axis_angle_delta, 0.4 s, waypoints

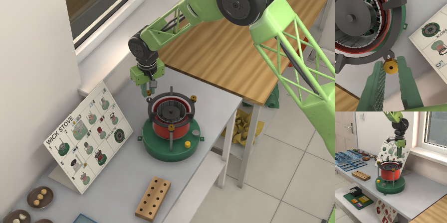R 900 -86 202, 0 0 -100, 48 88 0, 20. Base. Camera 246 886 1445, 33 -57 -75, -86 -51 0

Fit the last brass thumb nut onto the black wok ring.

position: 0.0 -0.7 0.1; rotation: 0.00 0.00 1.00 5.0; gripper: 1.0
base: 0.0 0.0 0.0
